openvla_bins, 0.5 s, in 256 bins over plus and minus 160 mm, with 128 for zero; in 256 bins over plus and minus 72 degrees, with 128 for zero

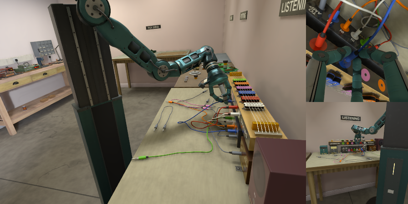R 348 -11 864, 41 88 22, 12 -30 95, 16, tips 0 -22 153, 12 7 149, -12 7 151. Base. Camera 505, -10 -92 -38

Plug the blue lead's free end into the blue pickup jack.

128 128 129 125 131 122 34 128 128 128 130 129 130 125 130 129 128 128 128
